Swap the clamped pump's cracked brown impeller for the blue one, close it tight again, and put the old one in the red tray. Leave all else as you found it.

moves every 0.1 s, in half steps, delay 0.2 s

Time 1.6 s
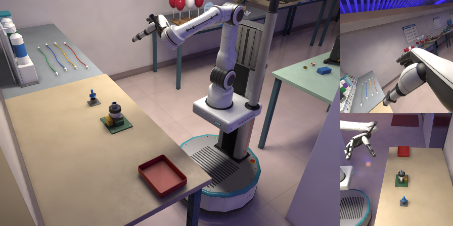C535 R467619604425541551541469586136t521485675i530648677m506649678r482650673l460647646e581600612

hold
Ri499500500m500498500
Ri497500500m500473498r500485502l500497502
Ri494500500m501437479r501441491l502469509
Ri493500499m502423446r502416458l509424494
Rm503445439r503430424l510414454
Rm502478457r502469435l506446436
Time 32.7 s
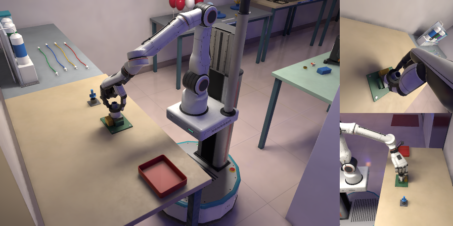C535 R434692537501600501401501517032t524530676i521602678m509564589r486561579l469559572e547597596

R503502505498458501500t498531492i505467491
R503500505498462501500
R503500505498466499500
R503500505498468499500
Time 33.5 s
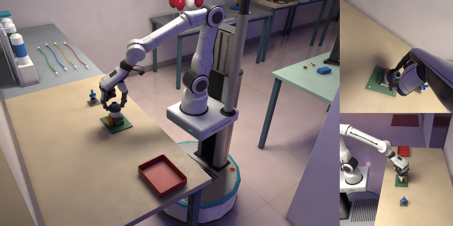C535 R434692537500600501410500456032t522531676i521603678m509564589r486561579l469559572e553598596

R501500504498468499500
R501500502499466498500
R501498502499462498500
R501498504498458499500
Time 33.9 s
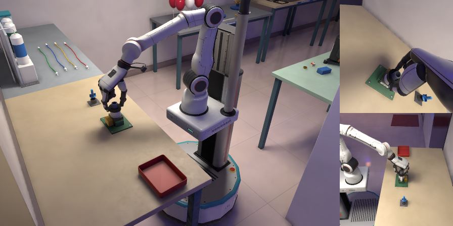C535 R434692537499600501424500436031t521531676i521603678m509564589r486561579l469559572e550597594

R501498504498456499500
R501498504498452499500
R499498502499446498500
R499498502501440498500
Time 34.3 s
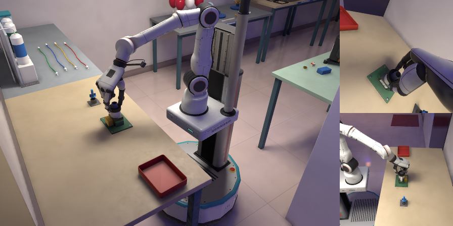C535 R434692537499600501448500414031t521531676i521603678m509564589r486561579l469559572e543596591

R499498504501434498500
R499498504499428498500
R499498502499426498500
R499496502501426498500
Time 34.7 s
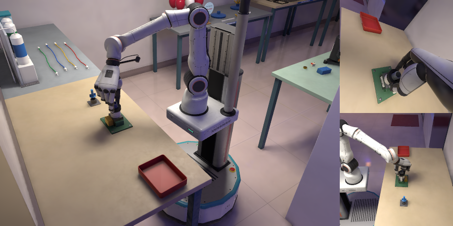C535 R434692537499600501494501400031t520531676i521603678m509564589r486561579l469559572e527597588

R499496502501428498500
R499498502501440496500
R499496502501456496500
R499496502501476496500
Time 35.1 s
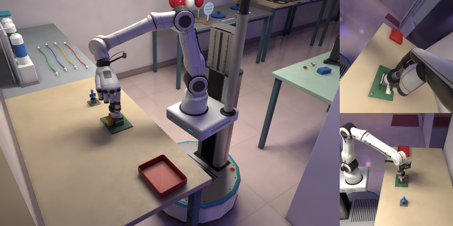C535 R434692537498600500547501412032t520530676i521603678m509564589r486561579l469559572e512601584

hold
hold
R502498501500502500500t502523495i503475494
R502498501500504500500t501508499i501491499
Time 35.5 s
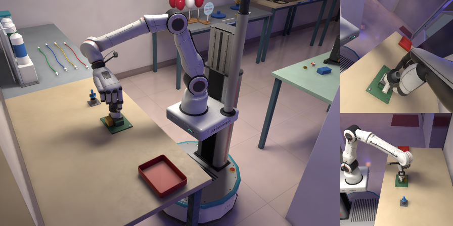C535 R434692538500600500560500420032t520531676i521603678m509564589r486561579l469559572e508602583

R501496502500506500500t500499500i500501500
R499498502500508500500t500499500i500501500
R500498500500520500500t500499500i500501500
R502498501500534500500t500498500i500501500
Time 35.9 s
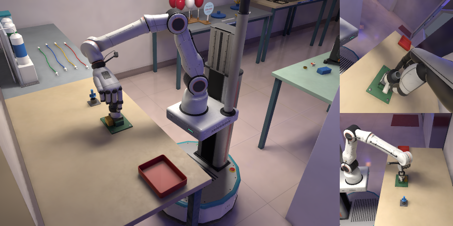C535 R434692538500600500557500418034t520529677i521605679m509564589r486561579l469559572e509601583

R503498503500554500500t501495500i500505500m500499503r500499502l500499502
R501498502499568502500t501493500i500507499m500499508r500496504
R502496501499574502500t501495500i500505499m500497510r500497508l501497507
R504498501499574502500t501498500i500501500m500499510r500499506l501499504
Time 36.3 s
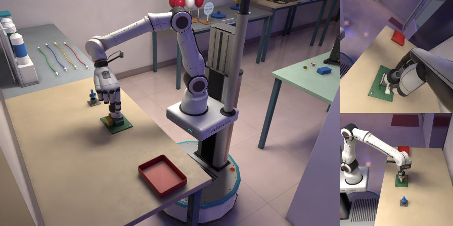C535 R434692538501600501528501404039t520525677i521609679m509563590r486560581l469559573e519599586

R501498502499572504500i500499500m500500508r500500504l501498507
R501498502499568504500m500501506r500500503l501499506
R504498501499560504500r500500503
R502498499499556504500r500500503
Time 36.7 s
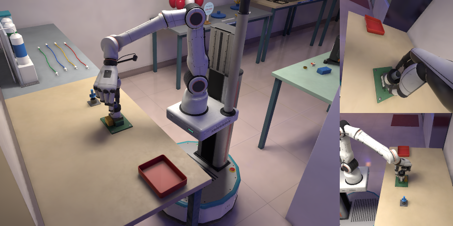C535 R434692538502600501473501404043t521522677i521611678m509561603r486557588l469556580e536596589

R502498501499550504500r500500503l500500501
R502498501501546502500r500500503
R502498501501542502500
R502498501501538502500
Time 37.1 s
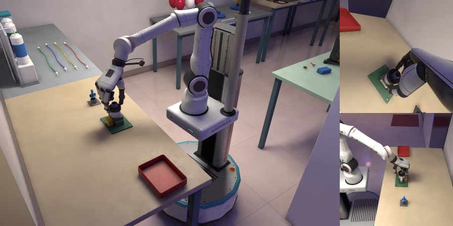C535 R434692538501600500437501422043t521522677i521611678m509562605r486557592l469555584e547597592

R501500502501534502500
R502500501501532502500
R500500500502532501500
R500500500502530501500
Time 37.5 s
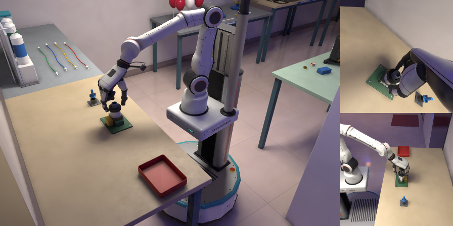C535 R434692538501600500417501444044t521522677i521611678m509562605r486557593l469555584e552598595

R500500500500528500500
R501498502500530500500
R501500502502532501500
R500500500502532501500
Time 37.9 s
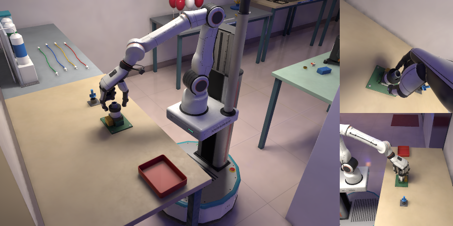C535 R434692538501600499407501464044t521522677i521611678m509562605r486557593l469555584e553598597

R500500500502536501500
R500500500502542501500
R500500500502550501500
R499500502502558501500
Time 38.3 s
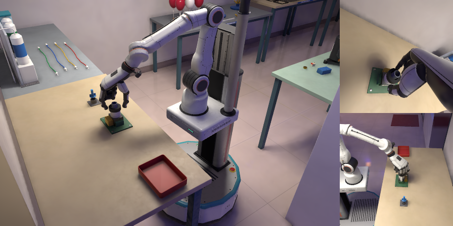C535 R434692538501600499400500491044t521522677i521611678m509562605r486557593l469555584e551598598

R499500502502568499500
R500500500502580499500
R501500498502588499500
R501502498503590497500
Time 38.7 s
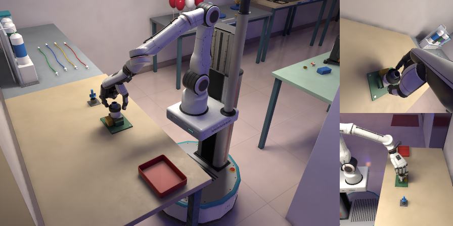C535 R434691538500600499407500538044t521522677i521611678m509562605r486557593l469555584e542596593

R501502498504592495500
R501502498502592494500
R501504498501590496500
R502504501501592496500
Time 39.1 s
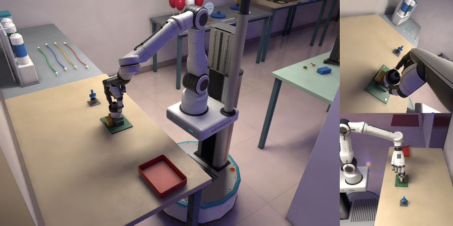C535 R434691537499600499453500588044t521522677i521611678m509562605r486557593l469555584e526598578

R502502499502592494500
R501502498500592494500
R500502500499592496500
R502502501499594498500
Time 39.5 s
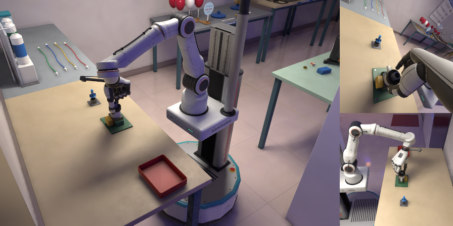C535 R434691537499600500522500598044t521522677i521611678m509562605r486557593l469555584e509604566

R502502501497594497500
R500500500497592497500
R500498500497586497500
R502498501497578497500
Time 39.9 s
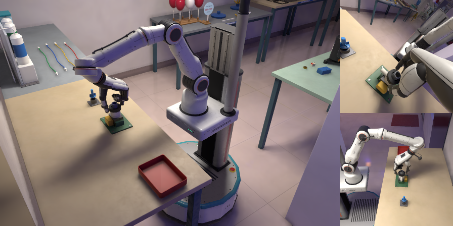C535 R434692538498600501581501559044t521522677i521611678m509562605r486557593l469555584e498610566

R502498501497562497500
R502498501496544499500
R502498501496524501500
hold
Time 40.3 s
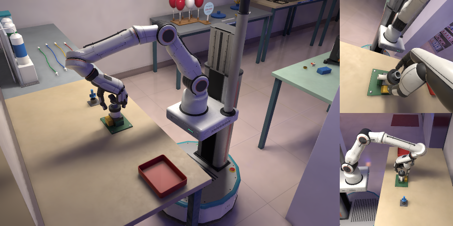C535 R434692538500600502600500510044t521522677i521611678m509562605r486557593l469555584e495610570

R502498501496500499500
hold
hold
hold
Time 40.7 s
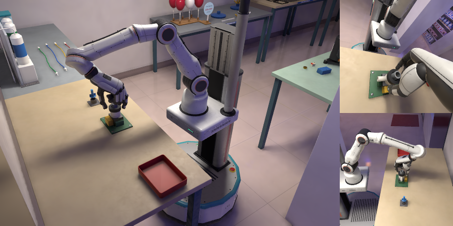C535 R434692538500600500600500503044t521522677i521611678m509562605r486557593l469555584e495610571

hold
R502498501500498500500t500506500i500495500
R502498501500494500500t500512500i500489500
R502498501500480500500t500512500i500488500
R502500501499464502500t500501500i500498500
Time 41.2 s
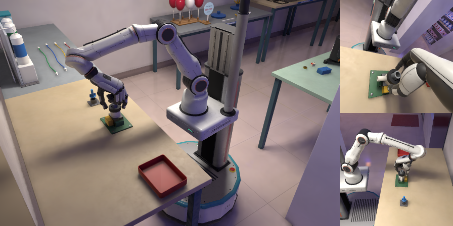C535 R434692537500600500600500505036t521527677i521606678m509562605r486557593l469555584e495610571

R502500501499444502500t501509498i502490498m500500498r500500499l501500499
R502500501502426501500t501521495i503478495m500499495r500500496l501501496
R501500502502416501500t502530492i504470492
R501500502502410501500m500500495r500500496l501501496
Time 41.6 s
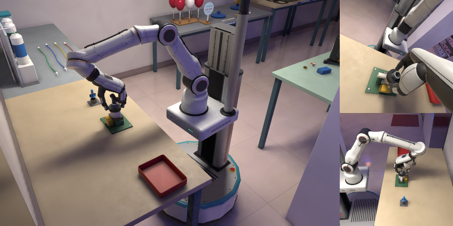C535 R434692537500600499590501544032t522529676i521604678m509562603r486557592l470556583e497610567

R503500503501406502500t501531492i504469492m500500495r500500496l501501497
R503500503501406502500r500500496l501501497
R503500503501408502500m500500496r500501496l500501497
R501500502501408502500m500500496r500501496l500501497
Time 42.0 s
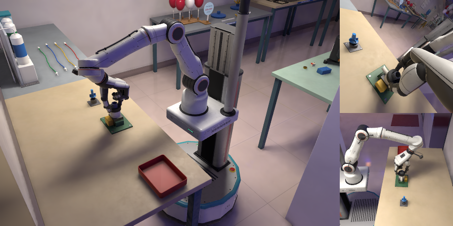C535 R434691537500600499540501592031t522529676i521602677m509561596r486557586l470557578e507606566

R503500503501408502500
R503500505501408502500t502532492m500501496r499501496l500501497
R503500505499408502500
R503500505499408502500
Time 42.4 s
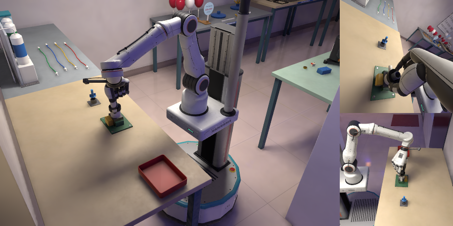C535 R434691537501600500470500595031t521529676i521602677m509561592r486558582l470558575e522599575

R503500505499408502500m500502498r500502498l500501499
R503500505499408502500
R503502505498412501500
R503502505497418503500
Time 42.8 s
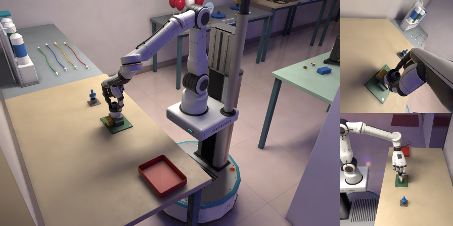C535 R434691537502600501415501553033t522529676i521602677m509564589r486560580l469560573e538596589

R503502505497428503500
R503502505496438501500
R503502505496450501500
R503502505498458501500
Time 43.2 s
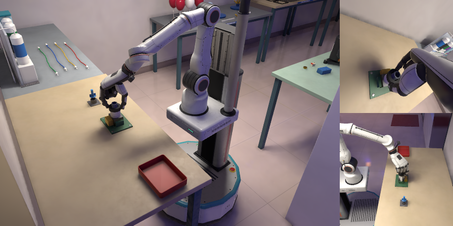C535 R434691537501600501400501499032t522530676i521603678m509564589r486560579l469560572e549597597

R503502505498462499500
R503502505498466499500
R503502505498468499500
R503502505498470499500
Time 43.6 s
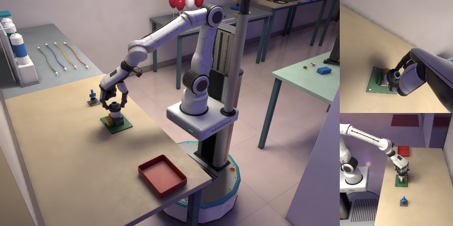C535 R434691537500600501405501469032t522530676i521603678m509564589r486560579l469560572e553598597

R503502503498470499500
R501502502498470499500
R501502502498470499500
R501500502498468499500
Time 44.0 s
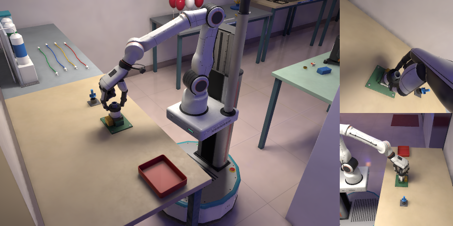C535 R434691537500600501415500448032t522530676i521603678m509564589r486560579l469560572e552598595

R501500502498466499500
R501500502499462498500
R501500502499458498500
R499500502498456499500
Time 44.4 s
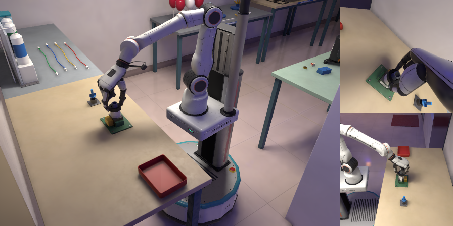C535 R434691537499600501431501427032t521531676i521604678m509564589r486560579l469560572e549597593

R501500502498452499500
R499500502499446498500
R499500502499440498500
R499498502499434498500
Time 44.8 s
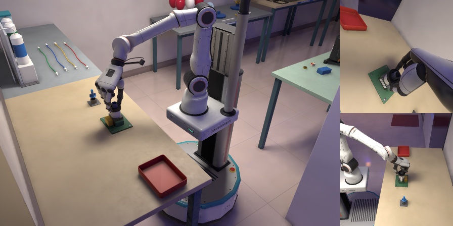C535 R434691537499600501463500407032t521531676i521603678m509564589r486560579l469560572e540596590

R499498502499430498500
R499496502501426496500
R499496502501426496500
R500496500501428496500
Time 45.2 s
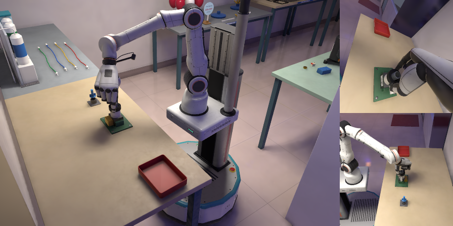C535 R434691538498600500515501401032t520531676i521603678m509564589r486560579l469560572e523598587

R500496500501440496500
R500496500501456496500
R500498500501476496500
hold
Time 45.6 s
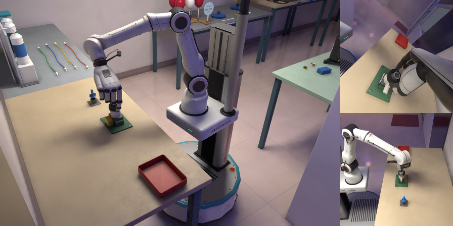C535 R434690538498600500557501418032t520530676i521603678m509564589r486560579l469560572e510601583

hold
hold
R501474502t504527494i504472493r499501500
R502448501500502500500t504523495i503476495
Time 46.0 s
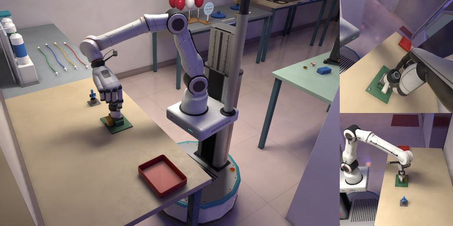C535 R434690537500600500560500420032t520531676i521603678m509564589r486560579l469560572e509602583

R507432496500512500500t503519496i502480496
R513434489500524500500t502517497i501482497
R520456481500542500500t501515497i501484497
R526486474500556500500t501514498i502485498
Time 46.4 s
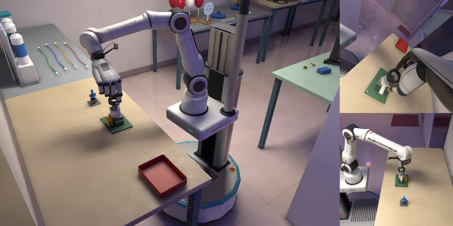C535 R435677536500600500552501415033t522530676i521604678m509564589r485561580l469560572e514600584

R529508471498562499500t501513498i502486498
R529518469498562501500
R529524471499560502500t501513498i501487498
R528528472499560504500t501512498i501488498
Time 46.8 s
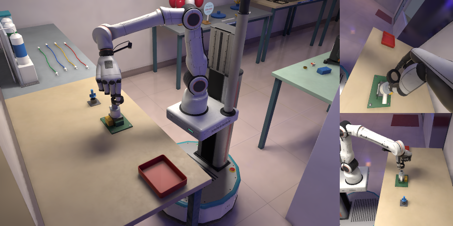C535 R441678530501600501510501401033t522529677i522603678m509564589r485561580l469560572e530597588

R526530474497556503500
R523530475497552503500
R521528477499548504500
R520526481499544504500
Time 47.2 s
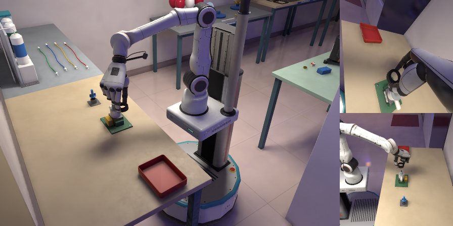C535 R446684523502600501467501406034t522529676i521604678m509564589r485561580l469560572e545597592

R519526482499540504500
R517524484499536502500
R514520485499530502500
R512518487499528502500
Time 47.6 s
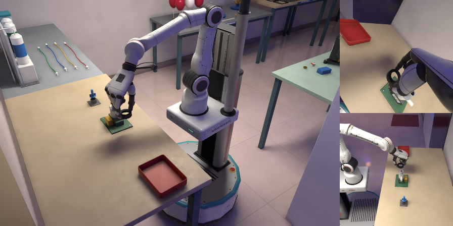C535 R450690519501600501440501420034t522529676i521604678m509564589r485561580l469560572e552598597

R511518489499526502500
R511518489501526502500
R511516489502526501500
R511514489500524500500
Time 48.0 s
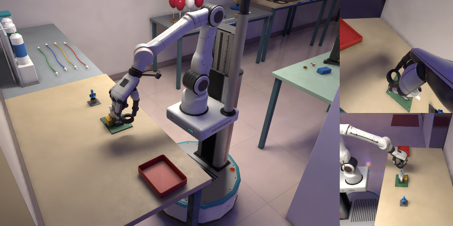C535 R452694516500600501424501435034t522529676i521604678m509564589r485561580l469560572e553598601

R509514488500524500500
R509516488499524502500
R512516487499526502500
R512518487500528500500
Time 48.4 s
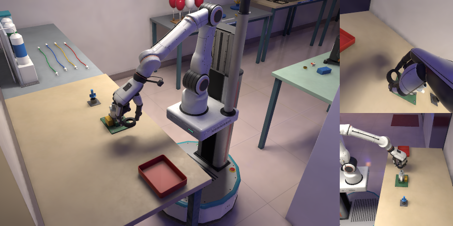C535 R455697513500600500413500450034t522529676i521604678m509564589r485561580l469560572e551598602

R512520485500532500500
R515524483500536500500
R518528480502542501500
R518532478502546501500
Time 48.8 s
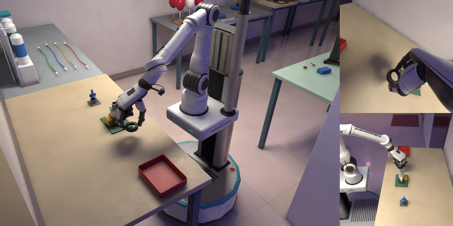C535 R458702509500600500404500473034t522529676i521604678m509564589r485561580l469560572e546597600

R516534479500540500500
R512538487501528498500
R506534493501516498500
R502526499
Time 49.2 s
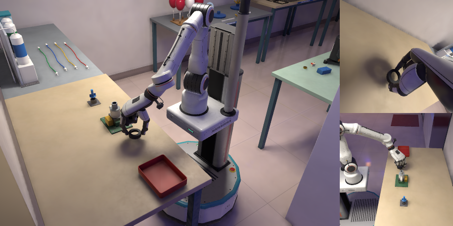C535 R461709505500600500400500502034t522529676i521604678m509564589r485561580l469560572e539596590

R501512502
R499504502500498500500
hold
hold
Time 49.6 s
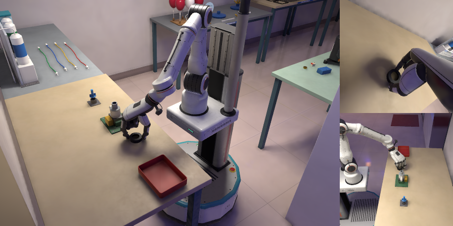C535 R461713505500600500400500504034t522529676i521603678m509564589r485561580l469560572e537596587

R499502502501502498500t500509499i501492499
R499502502500504500500t500503500i500497500
R499504502500506500500t500499500i500501500
R501500504t501499500
R501478504501498498500t501498500i500502500
